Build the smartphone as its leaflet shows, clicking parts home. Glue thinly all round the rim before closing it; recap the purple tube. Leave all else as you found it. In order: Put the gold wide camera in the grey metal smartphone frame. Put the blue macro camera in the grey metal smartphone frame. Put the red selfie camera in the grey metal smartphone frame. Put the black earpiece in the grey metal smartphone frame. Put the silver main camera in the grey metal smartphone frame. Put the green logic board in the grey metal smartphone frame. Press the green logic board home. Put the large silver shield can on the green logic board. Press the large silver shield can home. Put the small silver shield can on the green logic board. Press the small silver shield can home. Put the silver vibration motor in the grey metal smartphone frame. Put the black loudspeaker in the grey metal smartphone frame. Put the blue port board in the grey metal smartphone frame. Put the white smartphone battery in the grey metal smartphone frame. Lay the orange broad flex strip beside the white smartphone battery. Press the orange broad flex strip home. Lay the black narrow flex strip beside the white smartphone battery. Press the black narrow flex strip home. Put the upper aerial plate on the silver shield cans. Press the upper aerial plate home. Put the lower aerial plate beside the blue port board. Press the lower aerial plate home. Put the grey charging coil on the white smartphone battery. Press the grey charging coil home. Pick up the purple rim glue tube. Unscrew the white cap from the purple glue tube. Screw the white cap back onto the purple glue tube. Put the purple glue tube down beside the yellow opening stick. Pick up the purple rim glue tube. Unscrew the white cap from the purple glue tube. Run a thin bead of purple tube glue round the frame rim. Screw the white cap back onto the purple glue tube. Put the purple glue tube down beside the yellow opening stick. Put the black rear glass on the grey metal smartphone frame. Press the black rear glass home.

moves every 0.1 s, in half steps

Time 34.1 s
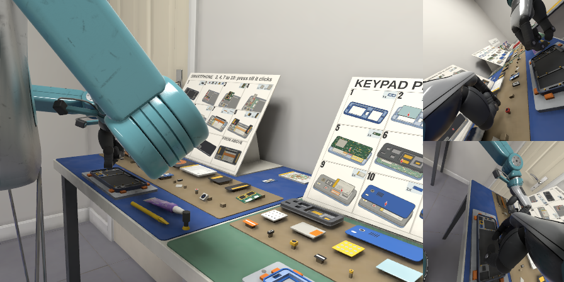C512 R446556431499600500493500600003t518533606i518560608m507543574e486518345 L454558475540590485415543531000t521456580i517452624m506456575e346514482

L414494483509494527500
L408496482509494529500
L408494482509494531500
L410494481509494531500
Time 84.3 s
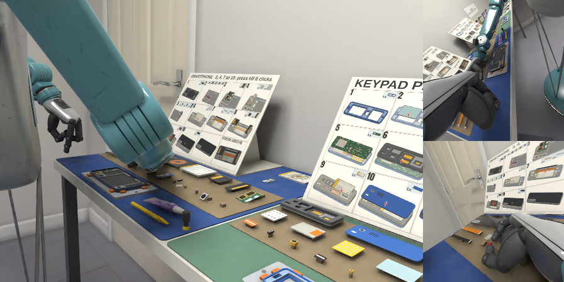C512 R449566480432552552556492582007t519529607i519558608m506544568e473521368 L402555473500600500403500526000t521456580i517452624m506456575e319471493

hold
hold
R498494500t498499500
R498484500498500496500e499502494
R496476500495498492500e487512487
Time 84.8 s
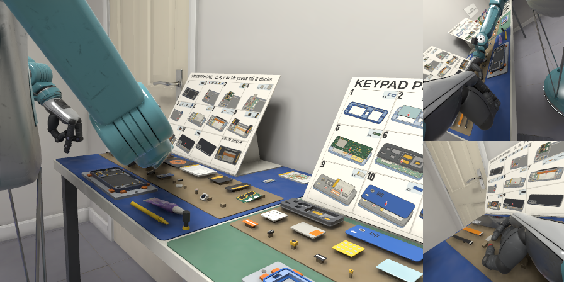C512 R449564480433554551556492583008t517529607i519558608m506544568e473521367 L402555473500600500403500526000t521456580i517452624m506456575e319471493

R498478500490498485500t500502500i499502500m500500502e469520489
R500486502486498477500t500505499m500499504
R502490502481498470500m500499505
R500492502479498468500t500503500
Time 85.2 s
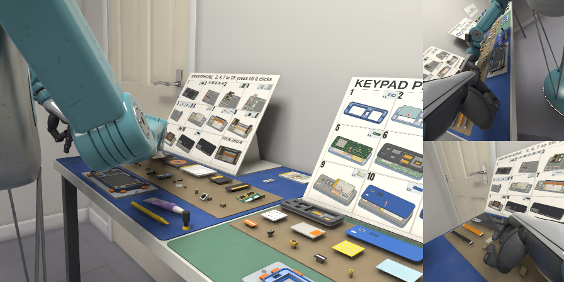C512 R449562480442570543553492585004t517533606i518560608m506543572e467524366 L402555473500600500403500526000t521456580i517452624m506456575e319471493

R500492502479498468500m500500502
R498490502479496468500m500500501
R498490502479496468500e505484528
R496492502479496468500m500500501e517476532
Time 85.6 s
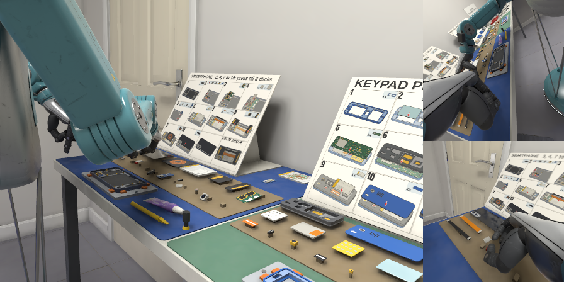C512 R450561480460586530549493587003t517534607i518560608m506543574e465523371 L402555473500600500403500526000t521456580i517452624m506456575e318471493

R496492502479496468500e522472536
R496492504479496470500e520468540
R496492502479496470500e519464544
R498494502479498468500e515460545
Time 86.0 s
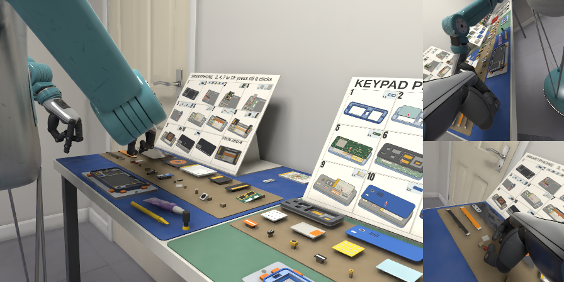C512 R450560480480597515546496589003t517534607i518560608m506543574e469516379 L402555473500600500403500526000t521456580i517452624m506456575e319471493

R498494502481498470500e509458547
R498494502481496472500e505460546
R498496500484496478500e502466538
R498496500488498483500
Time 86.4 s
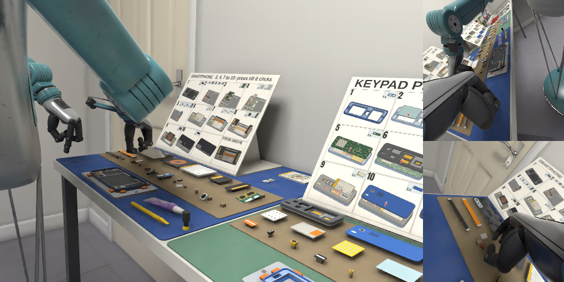C512 R450559480498600503544498590003t517534607i518560608m506543574e470509388 L402555473500600500403500526000t521456580i517452624m506456575e319471493

hold
hold
hold
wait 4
R496516502498514500500e489492513
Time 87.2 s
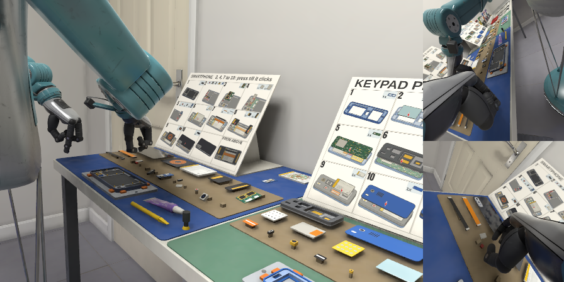C512 R450559480500600502543498590003t517534607i518560608m506543574e470507389 L402555473500600500403500526000t521456580i517452624m506456575e319471493

R492532505498526500500e478490522
R492538505500522498500e474496519
R496536502500512498500
R498522500500506500500
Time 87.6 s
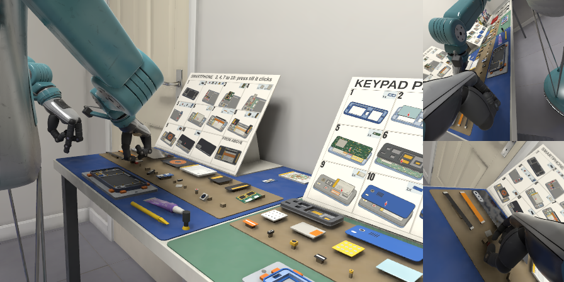C512 R449566480501600501556499583003t517534607i518560608m506543574e465507393 L402555473500600500403500526000t521456580i517452624m506456575e319471493

R500508500
hold
R500500500
hold
Rt500504500i500494500
hold
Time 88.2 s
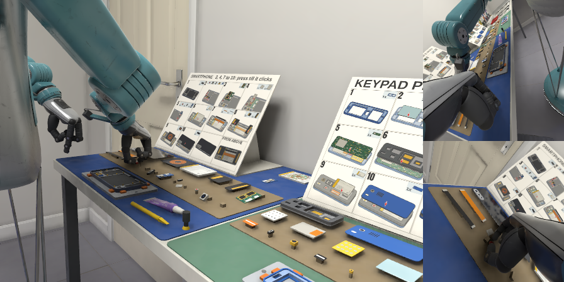C512 R449567480501600501557499582000t517535607i518558609m506543574e464507393 L402555473500600500403500526000t521456580i517452624m506456575e319471493

hold
Rt500502499i501494499
Rt500498499i500498499
Rt501500498i501497498m500500498
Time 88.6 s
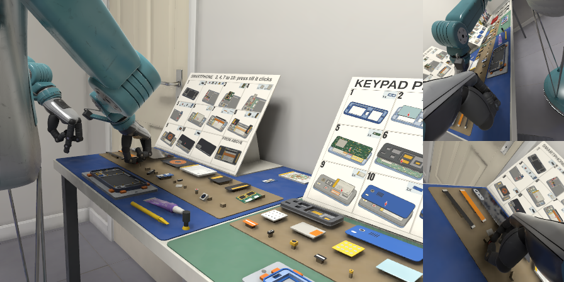C512 R449567480501600501557499582000t517536607i519554608m506543574e464507393 L402555473500600500403500526000t521456580i517452624m506456575e319471493

Rm500500497
Rt500503499m500500497
Rm500500497
Rm500500497
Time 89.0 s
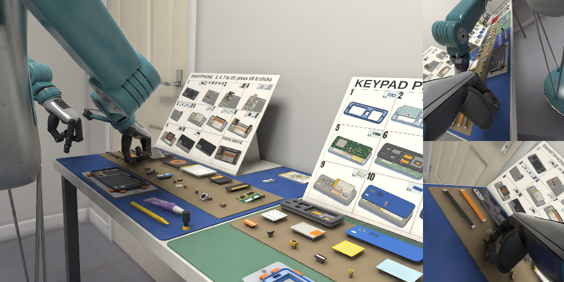C512 R449567480501600501557499582000t517536606i519554608m507543570e464507393 L402555473500600500403500526000t521456580i517452624m506456575e319471493

hold
hold
R500496500
R500490500
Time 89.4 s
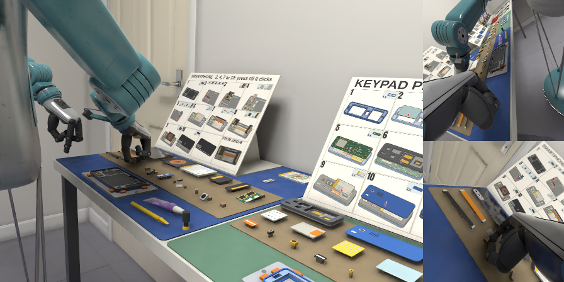C512 R449566480501600501556499583000t517536606i519554608m507543569e464507393 L402555473500600500403500526000t521456580i517452624m506456575e319471493

R502480498502500502500
R504474496505500506500e529492491
R507480491513502513500e542494482
R509490489520506520500e543508465
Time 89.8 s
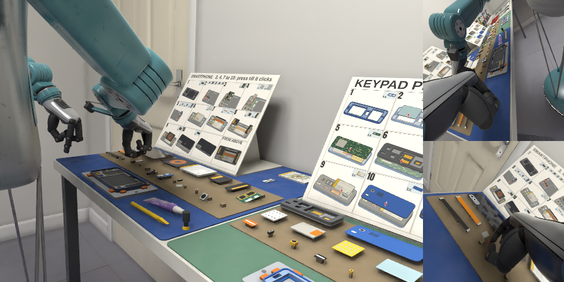C512 R450562479495600508558497582000t517536606i519554608m507543569e470506391 L402555473500600500403500526000t521456580i517452624m506456575e318471493

R511498487523508524500e537520454
R509502487525506526500e537522450
R510502485525506528500e533522446
R510502485527508527500e524524443
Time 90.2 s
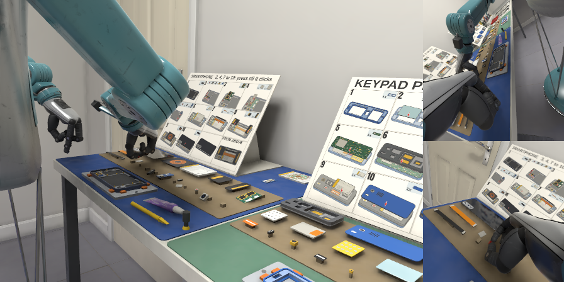C512 R451562477477594525563494578000t517536606i519554608m507543569e477510381 L402555473500600500403500526000t521456580i517452624m506456575e319471493

R510502485527508527500e520520446
R510504485527508527500e517522448
R511504487525506528500
R511504487525506526500
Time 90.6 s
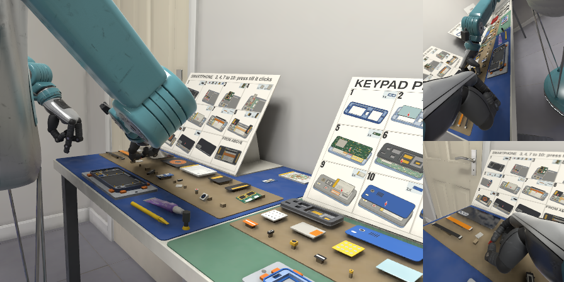C512 R453562475461581543568493573000t517536606i519554608m507543569e481515370 L402555473500600500403500526000t521456580i517452624m506456575e319471493

R511504487527508525500
R508506485527508525500
R507508487523506524500
R505508491518504518500
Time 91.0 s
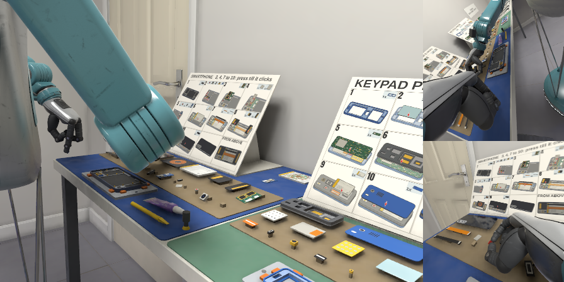C512 R454562473451565558572493569000t517536606i519554608m507543569e478521359 L402555473500600500403500526000t521456580i517452624m506456575e319471493

R505510493511504511500
R504512496507502507500
R502516498
R500518500
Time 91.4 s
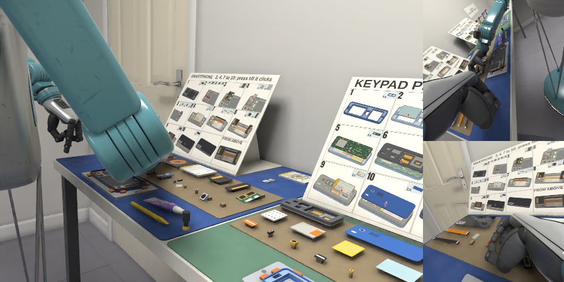C512 R455565472449560561573494568000t517536606i519554608m507543569e475524356 L402555473500600500403500526000t521456580i517452624m506456575e319471493

R498514500
R500506500
hold
Rt502502499m500501500
hold
